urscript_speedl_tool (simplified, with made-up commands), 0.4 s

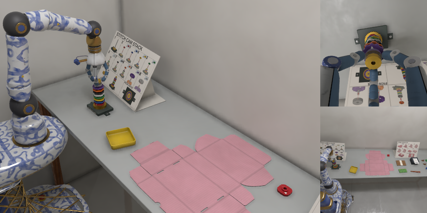R -284 776 1437, 0 100 0, -1 0 100, 39, tips 0 -27 146, 24 13 147, -23 14 146. Base. Camera 1719, 1 54 84, 100 -2 0

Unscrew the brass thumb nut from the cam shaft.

speedl(in_tool([0.001, 0.001, 0.000, 0.00, -0.01, 2.08]), a=5)
rq_move(186)
set_thumb([0.000, 0.000, 0.000])
set_index([0.000, 0.000, 0.000])
set_middle([0.000, 0.000, 0.000])
set_base([0.000, 0.000, 0.000])
